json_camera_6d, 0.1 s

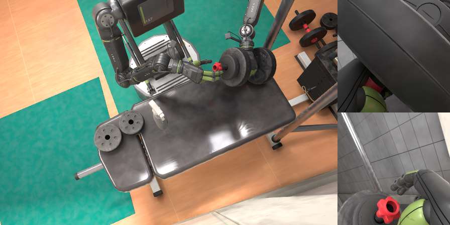R 194 -190 1149, 92 -19 35, 38 67 -63, 76, tips 15 1 125, 24 92 125, 6 92 125, -10 40 66, -22 39 59. L 326 -150 1260, -24 83 50, -24 -55 80, 19, tips 9 -4 126, 21 -38 69, 6 -39 69, -8 -27 67, -20 -30 67. Base. Camera 1268, -10 -31 -95
{"right": {"position": [0.194, -0.190, 1.149], "rotation": [0.116, -0.712, -0.692, 0.384, 0.675, -0.630], "gripper": 0.076, "thumb": [0.015, 0.001, 0.125], "index": [0.024, 0.092, 0.125], "middle": [0.006, 0.092, 0.125], "ring": [-0.010, 0.040, 0.066], "little": [-0.022, 0.039, 0.059]}, "left": {"position": [0.326, -0.150, 1.260], "rotation": [-0.943, -0.070, -0.326, -0.236, -0.551, 0.800], "gripper": 0.019, "thumb": [0.009, -0.004, 0.126], "index": [0.021, -0.038, 0.069], "middle": [0.006, -0.039, 0.069], "ring": [-0.008, -0.027, 0.067], "little": [-0.020, -0.030, 0.067]}, "base": [0.000, 0.000, 0.000]}

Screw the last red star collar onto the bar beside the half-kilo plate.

{"right": {"position": [0.201, -0.188, 1.143], "rotation": [0.194, -0.728, -0.657, 0.407, 0.669, -0.622], "gripper": 0.075, "thumb": [0.015, 0.001, 0.124], "index": [0.024, 0.092, 0.126], "middle": [0.006, 0.092, 0.125], "ring": [-0.010, 0.040, 0.066], "little": [-0.021, 0.039, 0.060]}, "left": {"position": [0.330, -0.153, 1.258], "rotation": [-0.948, -0.056, -0.313, -0.227, -0.569, 0.790], "gripper": 0.019, "thumb": [0.009, -0.006, 0.126], "index": [0.021, -0.039, 0.062], "middle": [0.006, -0.040, 0.067], "ring": [-0.009, -0.028, 0.066], "little": [-0.017, -0.031, 0.064]}, "base": [0.000, 0.000, 0.000]}
